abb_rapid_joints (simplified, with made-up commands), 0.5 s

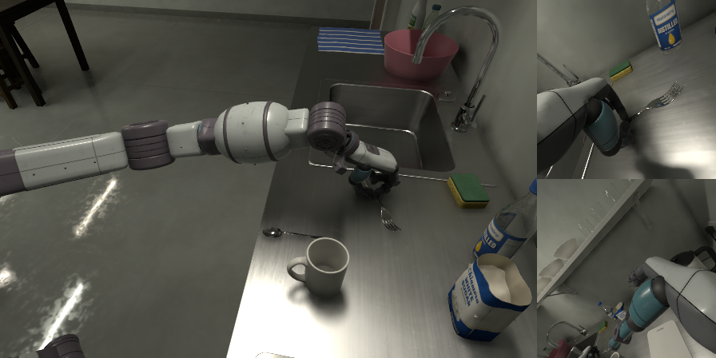R joints 30 63 77 141 -110 91 -72, 448 -518 369, 88 40 -24, 42 -91 3, 119, tips 21 -14 152, 30 130 154, 6 130 155. L joints 115 1 -63 54 49 -63 23, 1005 -193 1, 11 -6 -99, -89 45 -13, 0, tips 24 -45 133, 27 -68 135, 8 -54 87. Torso joints 285. Camera 427 -552 637, 41 60 -68, 82 -57 0
T_ROB_R: MoveAbsJ [29.7,63.1,76.8,140.8,-110.4,90.8,-72.5], v10, fine, tool0;
T_ROB_R: g_MoveTo 119.0;
T_ROB_R: Set_thumb [21.3,-13.5,151.9];
T_ROB_R: Set_index [30.0,129.6,153.6];
T_ROB_R: Set_middle [5.7,130.2,154.5];
T_ROB_L: MoveAbsJ [115.3,0.8,-62.9,54.0,49.0,-63.1,22.5], v10, fine, tool0;
T_ROB_L: g_MoveTo 0.0;
T_ROB_L: Set_thumb [24.0,-44.5,132.7];
T_ROB_L: Set_index [27.4,-67.8,135.5];
T_ROB_L: Set_middle [8.3,-54.1,87.2];
Set_torso [285.0];

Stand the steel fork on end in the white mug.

T_ROB_R: MoveAbsJ [29.8,63.1,76.9,140.8,-110.3,90.8,-72.5], v10, fine, tool0;
T_ROB_L: MoveAbsJ [115.9,0.8,-62.6,54.3,48.8,-64.0,23.4], v10, fine, tool0;
T_ROB_L: g_MoveTo 0.3;
T_ROB_L: Set_thumb [24.0,-45.6,132.8];
T_ROB_L: Set_index [27.4,-65.8,134.5];
T_ROB_L: Set_middle [8.3,-54.1,85.0];
